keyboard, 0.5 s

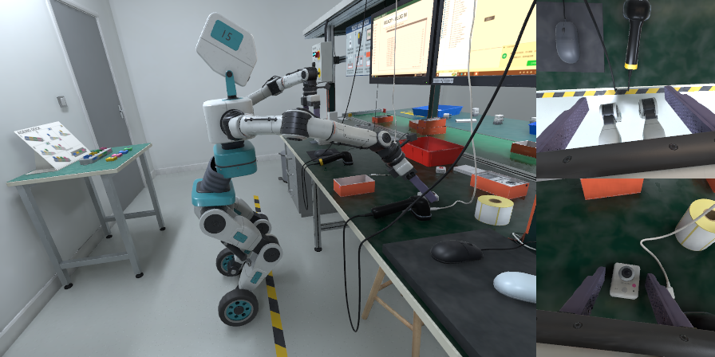R 515 435 857, 64 76 -12, -18 0 -98, 68. L 193 265 1340, 0 100 0, 21 0 -98, 128. Base. Camera 1207, -4 35 94, 99 10 0

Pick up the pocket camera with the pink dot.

R> x34
